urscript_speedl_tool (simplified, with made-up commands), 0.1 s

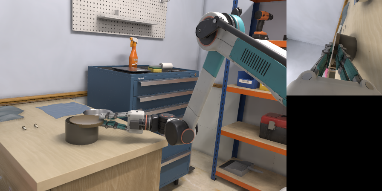R -138 310 964, -100 0 2, 0 100 0, 17. Camera 390, 1 20 98, 100 -6 0

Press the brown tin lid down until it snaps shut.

speedl(in_tool([-0.035, -0.023, -0.097, 0.00, 0.00, 0.00]), a=5)
rq_move(219)
